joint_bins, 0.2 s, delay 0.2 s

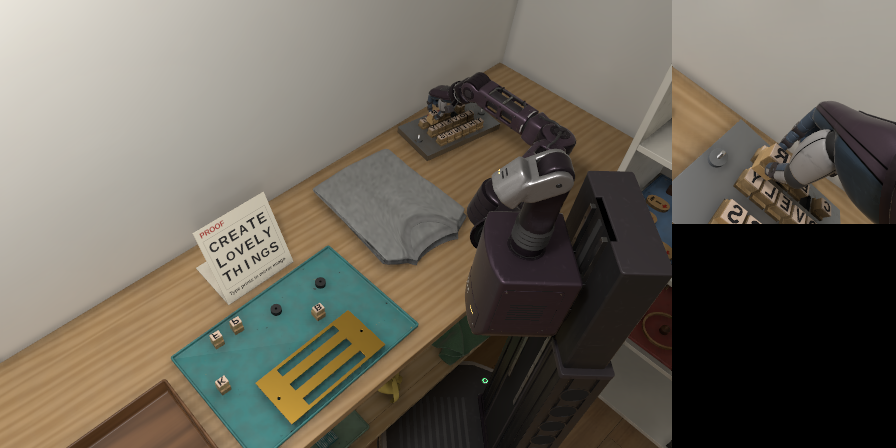R joints 104 133 -96 87 75 -49 7, 131 -705 105, 9 -11 -99, 61 -78 15, 7, tips 14 24 105, 13 51 106, 5 37 54, -9 35 48, -18 35 43. Torso joints 593. Base. Camera 384 696 1246, 1 -65 -76, -100 -3 1

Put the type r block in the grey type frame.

147 109 131 71 140 122 84 0 128 128 128 128 128 128 128 128 128 128 128 128 128 128 128 127 128 128 128
